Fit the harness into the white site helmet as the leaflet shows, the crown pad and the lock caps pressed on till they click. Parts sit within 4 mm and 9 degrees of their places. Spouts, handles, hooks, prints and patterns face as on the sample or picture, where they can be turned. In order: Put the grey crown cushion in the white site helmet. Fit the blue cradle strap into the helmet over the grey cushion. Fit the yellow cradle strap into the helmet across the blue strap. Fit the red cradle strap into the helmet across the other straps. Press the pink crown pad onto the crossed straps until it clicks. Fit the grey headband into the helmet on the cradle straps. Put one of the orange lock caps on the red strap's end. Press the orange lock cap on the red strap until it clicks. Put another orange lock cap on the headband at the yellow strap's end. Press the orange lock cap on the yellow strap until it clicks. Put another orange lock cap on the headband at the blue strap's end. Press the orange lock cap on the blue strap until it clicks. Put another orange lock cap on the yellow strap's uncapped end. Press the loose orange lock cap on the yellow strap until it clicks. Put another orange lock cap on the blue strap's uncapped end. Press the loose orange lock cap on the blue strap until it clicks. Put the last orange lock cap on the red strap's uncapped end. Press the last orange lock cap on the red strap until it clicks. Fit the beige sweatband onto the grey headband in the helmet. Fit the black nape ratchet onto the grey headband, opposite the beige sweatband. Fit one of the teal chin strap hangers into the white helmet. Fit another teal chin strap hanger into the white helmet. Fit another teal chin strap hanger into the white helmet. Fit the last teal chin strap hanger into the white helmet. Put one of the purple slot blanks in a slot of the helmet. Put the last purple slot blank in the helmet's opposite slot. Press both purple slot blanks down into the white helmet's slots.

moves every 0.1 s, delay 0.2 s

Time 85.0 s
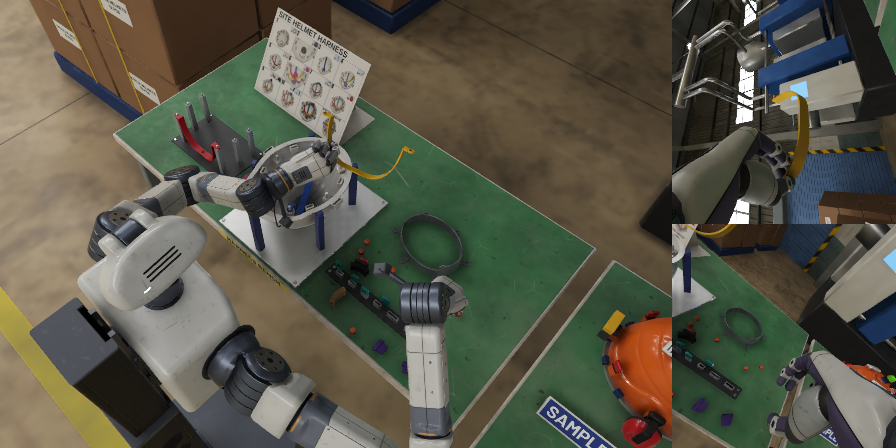C555 R546755379495600496566506575037t515521624i524572625m506574625r490540567l479539560e535755297 L494745481539514591416546529000t515461624i523447625m507448626r490457556l478458551e396788487

R490480537498498502500t501512498i499494499m500495499r500500498l500501498e522493558
R487474549497497503500t500498500i500502500m500501500r500500501l500500501e522478565
R486472555496497503500t500496501m500502501e517466559
R485473554496497503500r500500501e511462555
R485473553497497503500e505462553 Le500500500
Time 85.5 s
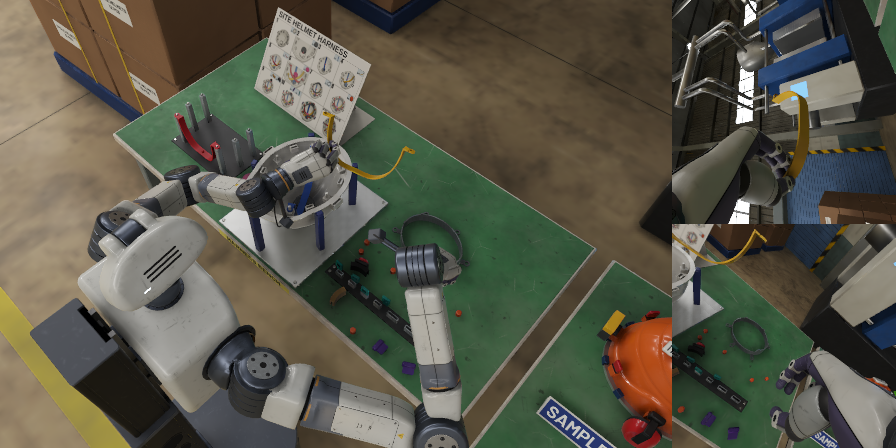C555 R541747393492599492564511576024t516529623i523567625m506568624r490540565l479540558e544753321 L494745481539514591416546529000t515461624i523447625m507448626r490457556l478458551e396788487

R485473553497497503500e500463552
R486474554497497503500e495464553
R486474553497497503500e491467552
R485474553498497503500e487469552
R485474553498497503500e482467551
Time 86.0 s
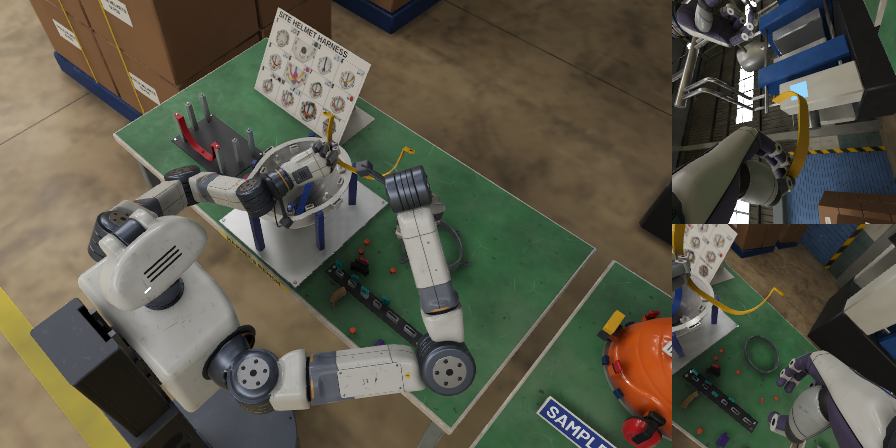C555 R534735416488598486559519578033t515523624i524571625m506571625r490540566l478539560e545735347 L494745481539514591416546529000t515461624i523447625m507448626r490457556l478458551e396788487

R485475553497497503500e477462545
R486475553497497502500e472454539
R486475554497497502500e465450537
R485477553497497502500e459453538
R485480554497497503500e451461545
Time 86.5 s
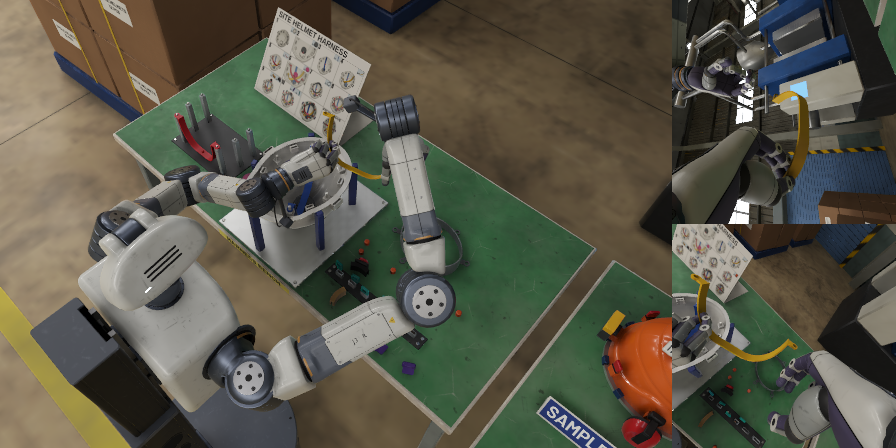C555 R527722442483596479554527580034t515523624i524571625m506571625r490540566l478539560e535717371 L494745481539514591416546529000t515461624i523447625m507448626r490457556l478458551e396788487

R487487552498498502500e448475549 Lm499510494
R488497548498498502500e447489549
R490507541498498502500e449497545
R492519531498498502500e463504533
R494528523498498502500e481511521
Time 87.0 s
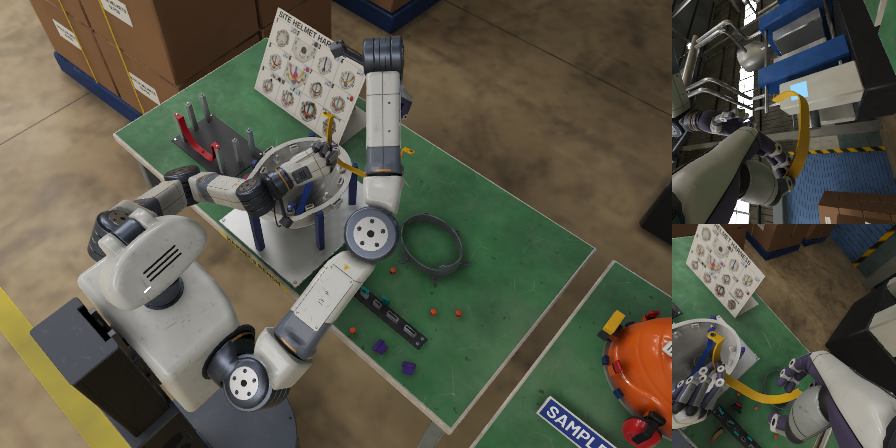C555 R519713467481594473549533580034t515523624i524571625m506571625r490540566l478539560e511701392 L493745481539514591416546529000t515461624i523447625m508448625r490457556l478458551e396788486

R498531513498498501500e503514507
R500529506e516514498
R499526498e528511486
R495526493500500501500e532509480
R493529489e533509477
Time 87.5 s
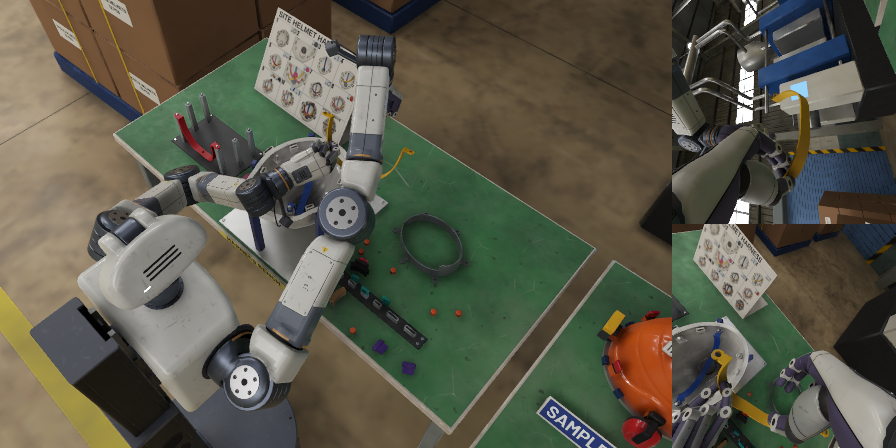C555 R515724479479592468545538581034t515523624i524571625m506571625r490540566l478539560e503705401 L494745481539514591416546529000t515461624i523447625m508448625r490457556l478458551e396788486

R492533488
R492535488
R492533489
R493529490
R494522492
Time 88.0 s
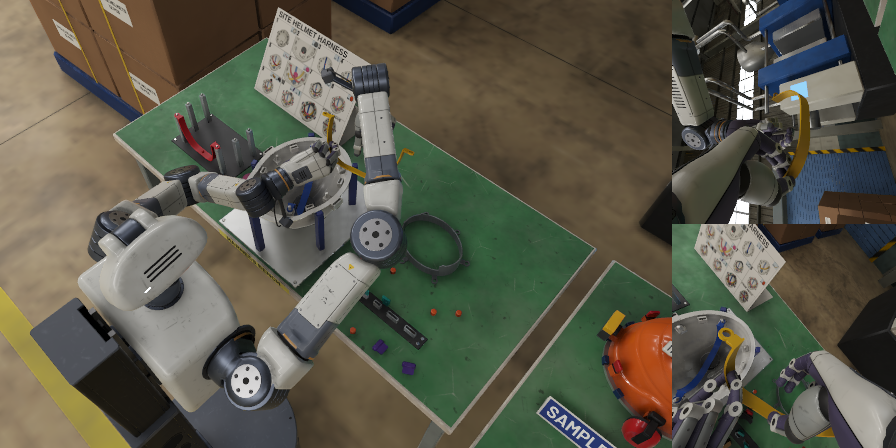C555 R513737475479592468545538581034t515523624i524571625m506571625r490540566l478539560e518711392 L494745481539514591416546529000t515461624i523447625m508448625r490457556l478458551e396788487

R497512495
R499505498
hold
hold
R499502500
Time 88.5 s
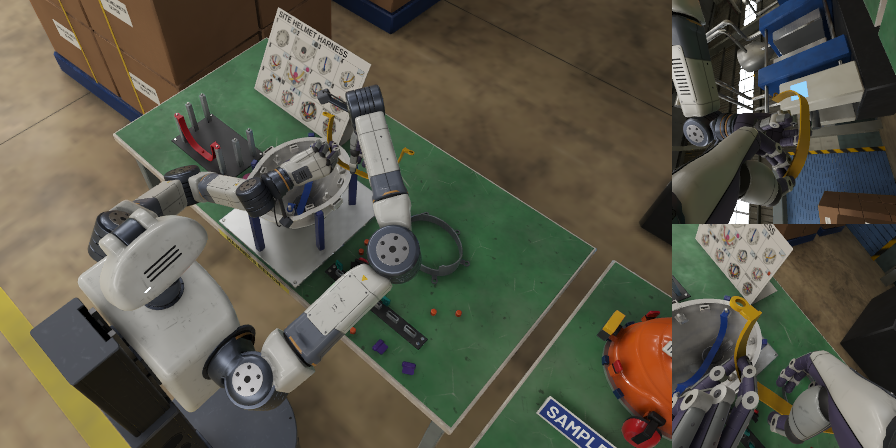C555 R510748471479592468545538581034t515523624i524571625m506571625r490540566l478539560e524715388 L494745481539514591416546529000t515461624i523447625m508448625r490457556l478458551e396788487

R498505499500501501500
R498508499
R498507499500502501500
R499505499
Lt504481492i498507497m497510495
hold
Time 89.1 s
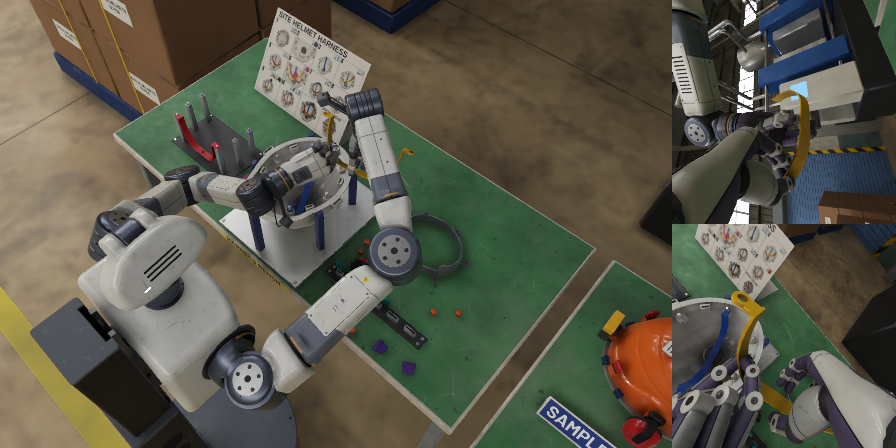C555 R509751471477592468545539580034t515523624i524571625m506571625r490540566l478539560e525717388 L494745481539514591416546529000t515461624i523447625m508448625r490457556l478458551e396788487

hold
Rt500506500i500496500m500495500
hold
Ri500496500m500495500
Rt500504500i500496500m500495500
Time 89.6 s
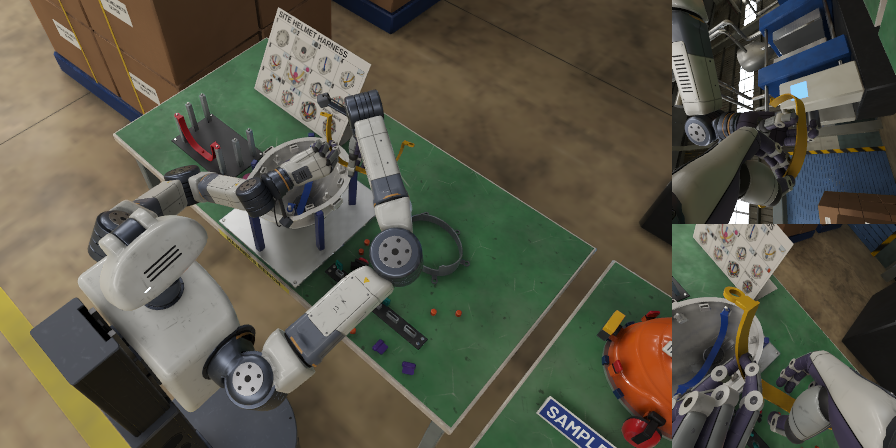C555 R509751471477592468546539580033t515523624i524571625m506571625r490540566l478539560e525717387 L494745481539514591416546529000t515460624i523446625m506448625r490457556l478458551e396788487

Rt500504500i500496500m500495500
Rt500504500i500496500m500495500
Rt500504500i500496500m500495500
Rt500502500i500496500m500494500
Rt500501500i500499500m500499500
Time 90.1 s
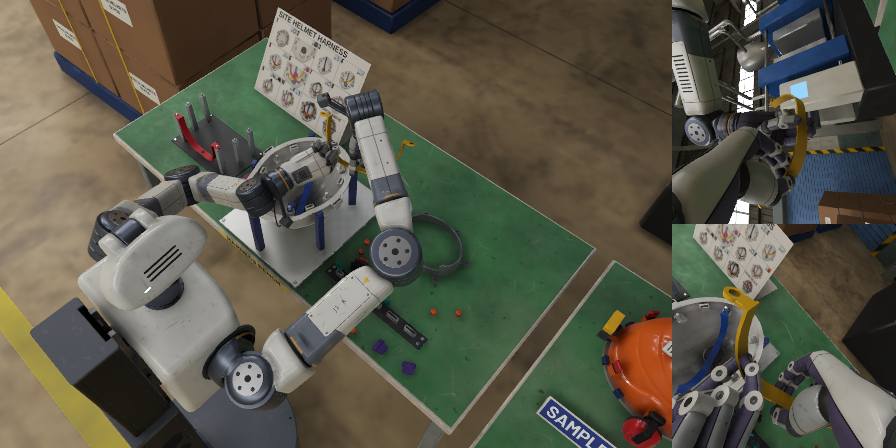C555 R509751471477592468546539580017t515531625i524564625m506562626r490540566l478539560e525717387 L494745481539514591416546529000t515460624i523446625m506448625r490457556l478458551e396788487

Rt500502499m500500499r500500499l501500499
Lt502482492i499509496m499509495
hold
Rr500500499l500500499
hold
